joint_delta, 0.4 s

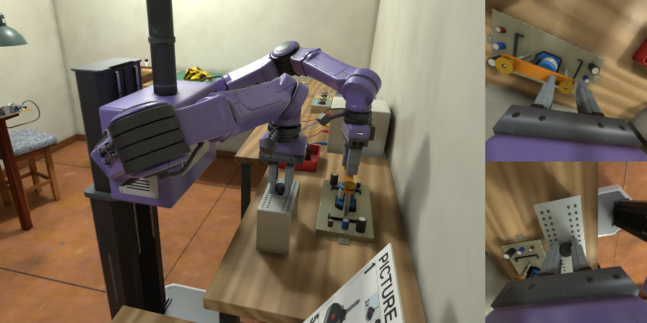R joints 128 47 73 122 -29 -106 13, 385 -131 941, 0 0 -100, -100 -1 0, 23. L joints 121 21 66 83 89 101 -146, 535 73 926, 0 0 -100, -21 98 0, 42. Torso joints 608. Base. Camera 492 -858 1329, -24 88 -41, 96 27 1

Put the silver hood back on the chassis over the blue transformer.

R500500500501499500500490 L512501501497503515484501 B500500500
